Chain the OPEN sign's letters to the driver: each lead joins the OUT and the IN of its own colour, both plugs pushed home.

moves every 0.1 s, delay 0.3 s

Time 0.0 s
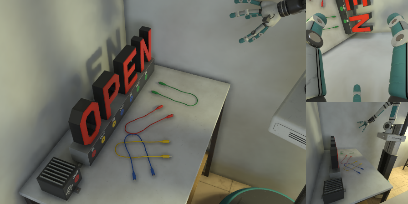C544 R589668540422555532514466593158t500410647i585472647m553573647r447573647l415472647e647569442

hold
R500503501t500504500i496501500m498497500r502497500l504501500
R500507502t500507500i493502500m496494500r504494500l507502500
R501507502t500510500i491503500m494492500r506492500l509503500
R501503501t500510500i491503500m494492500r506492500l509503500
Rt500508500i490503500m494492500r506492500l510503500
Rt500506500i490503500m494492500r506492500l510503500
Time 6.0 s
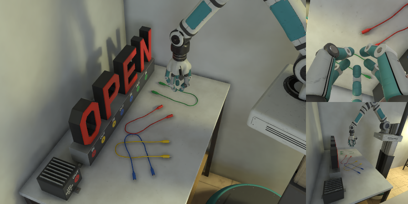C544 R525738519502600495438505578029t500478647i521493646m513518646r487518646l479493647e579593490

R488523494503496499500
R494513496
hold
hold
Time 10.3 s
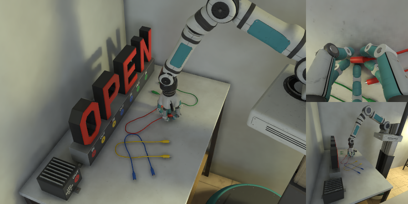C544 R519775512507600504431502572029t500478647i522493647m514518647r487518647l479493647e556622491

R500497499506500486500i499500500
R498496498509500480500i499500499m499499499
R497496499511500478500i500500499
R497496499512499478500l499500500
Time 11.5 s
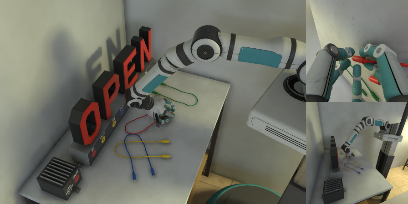C544 R517772512565570532439522576026t500479647i520493646m513517646r488517647l480494647e544653477

hold
Rt500501500l501500500
Rt500506497i493503497m495494497r505493496l508503496
Rt500513493i484506491m489486491r511485490l518506490
Rt500518489i476508484m485479484r515479483l525508483
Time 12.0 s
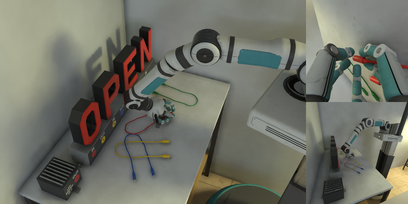C544 R517772512566568532439523576026t500479647i520493646m513517646r488517647l480494647e544654476

Rt500511494i484506489m490485489r509487490l516505489
R502498500t500512493i480507486m490485488r510485488l517506488
Rt500510494i483506489m492487490r509489491l514505491
R501498500t500506496i488505492m495491494r506492494l509503494
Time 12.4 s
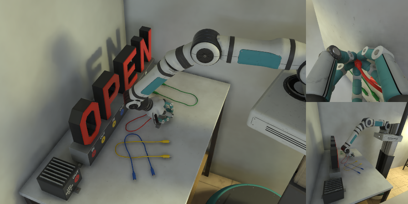C544 R517772512566568532439523576007t500487642i513495643m506510642r494508641l490497641e544654476

R501493499498498501500
R500484498496495503500
R498477495494491506500l510504494
R496475491492488507500
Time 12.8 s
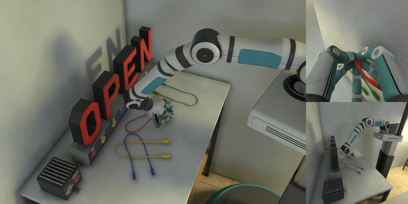C544 R517771512566568532439523576008t500487643i513495643m506510642r494508642l490496642e544654476

R493475487492484508500
R489476482492481509500t500508495i487505491m495490493r507491492l511505492
R490482484493485507500
R496491493497493503500
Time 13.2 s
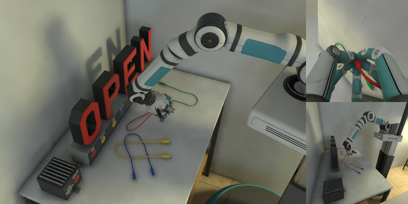C544 R515762509554577535426524563008t500487643i513495643m506510642r494508642l490496642e546638475

Ri486505491r507491493l511504493
hold
hold
R494492488497489505500
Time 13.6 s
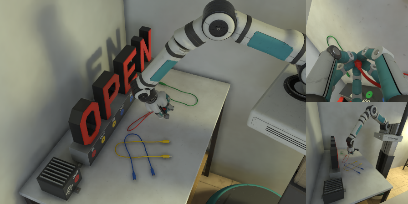C544 R511756504541583537414522546008t500487642i513495643m506510642r494509641l490496642e549625470

R485486476495478509500
R482485471496474511500
R481489470497474511500t500510494i484505489m494487491r509488491l513506491
R479491470499473510500t500511493i481506487m492485489r510486489l516506489
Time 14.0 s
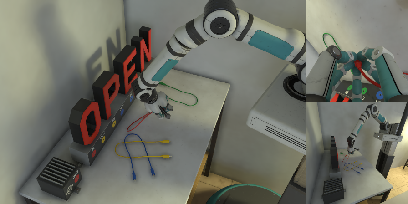C544 R508755500533586539408519536008t500487642i512495643m506510642r494509642l490496642e550622469

R478493470500473510500t500513492i480507486m489484487r511484487l518506487
R478495469501473510500
R478496468503473510500m489484487
R478498469504474509500
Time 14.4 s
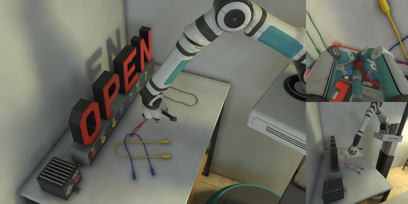C544 R498750487502590544400504495007t500488642i512495643m506510642r494508642l490496642e555611460

R478500470506476508500t500511494i483507488m491486489r510487489l516506489
R478502470509477507500t500513492i480507486m490484487r511485487l518507487
R478503470511477507500
R477504471513477508500
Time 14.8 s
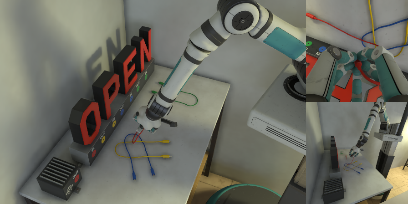C544 R487749473472586543410492456007t500488642i512495643m506510642r494508642l490496642e557608452

R477505471516477509500
R477507472517478510500
R477509474518480511500
R479511477518482511500
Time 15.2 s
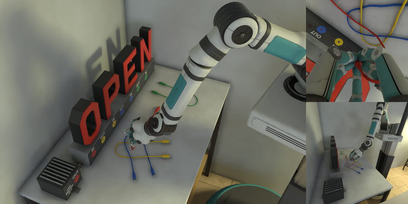C544 R476751460448574543432495427007t500488643i512495643m506510642r494508642l490496642e555613443

R480513479518483511500
R483514483518485510500
R485515489517488509500
R488515494515491508500
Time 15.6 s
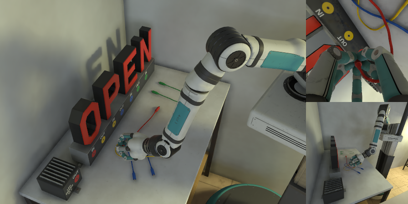C544 R465756448426553541456509410007t500488643i512495643m506510642r494508642l490496642e550627434

R492514498513493506500
R497508500508496504500t500511494i483506489m491486490r510487490l515505490
Rt500509495i485506491m493488492r508489492l513505492
R501499501t500507496i487505492m494490493r507490493l511504493
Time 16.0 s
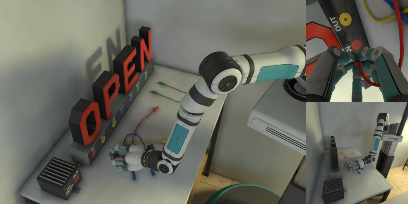C544 R458762443414533538470526408007t500488643i512495643m506510642r494508642l490496642e547644430

hold
hold
hold
R491504503501500503500
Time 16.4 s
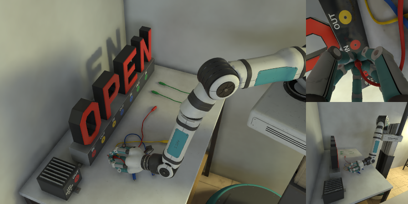C544 R457764443412529538471530409008t500488643i513495643m506510643r494508642l490496642e546650430

R480509506502499505500
R479510507502499506500t500509495i485505490m493488491r508489491l513505491
R482506506502499505500t500510493i483506488m491486489r510487489l515506489
R486503506501499503500t500512492i481507486m490484487r511485487l518506487
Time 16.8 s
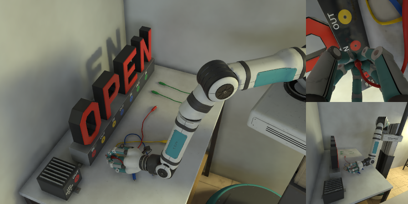C544 R454765444411526538470530409008t500487643i513495643m506510643r494508642l490496642e546652431

R488500505
R492499504
R494498504l517506487
R496498503
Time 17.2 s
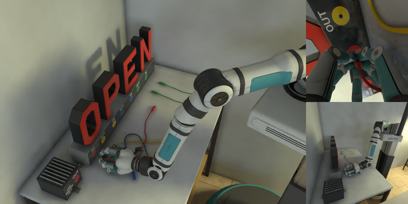C544 R445768446409520537470530410007t500488643i512495643m506510642r494508642l490496642e545663434

R497499502
R497499502
R496499502t500510494i483506489m491486489r509487489l515505490
R494499503t500512492i481507486m490484487r511485487l517506487
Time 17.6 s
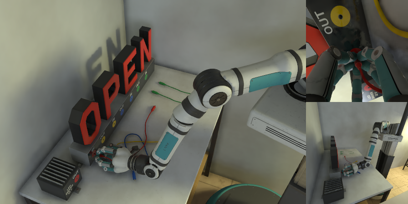C544 R442768448409520537470530410007t500488643i512495643m506510642r494508642l490496642e545664436

R492499503i480507485m489483486r511484486l518507486
R490498504
R488498506l517507487
R489499505t500513492i480507486r511485487l518506487
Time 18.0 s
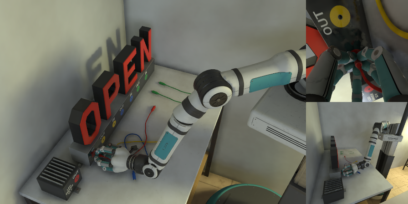C544 R441768448409520537470530410007t500488643i512495643m506510642r494508642l490496642e545666436

hold
hold
R497498502
R501498501
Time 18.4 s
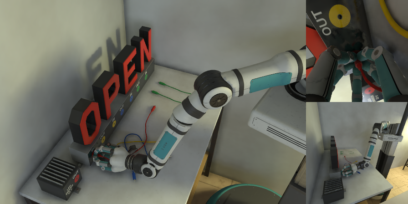C544 R440768449409520537470530410007t500488642i512495643m506510642r495508641l491496641e545667437

R501499500
R501499500t500510495i484506490m492487491r508488491l514505491
Rt500503498i494502497m497495497r503496497l505502497
R501499501t500500499i500500499m500500499r500500499l500500499
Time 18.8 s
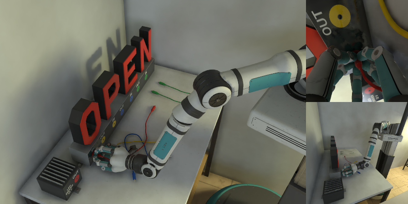C544 R440768449409520537470530410007t500488643i512495643m506510642r494508642l490496642e545666437

R501499501t500499500i500500499m500500499r500500499l500500499
Ri501500499m500500499r500500499l500500499
Rt500499500m501500500r500501500l499500500
Rt500497499i502499500m502502500r499502500l498499500
Rt500496499i504499500m503503500r498503500l497499500
Rt500497500m502503500r498503500l497499500
Rt500498501i503499501r497504501l496499501
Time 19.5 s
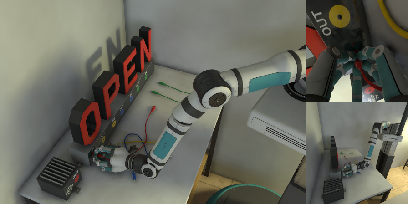C544 R440768449409520537470530410011t500486643i515495643m507512643r493510642l488496642e545666437

Rm501501501r498502501
R505499499
R508498497i502500501
R513497495500500500500
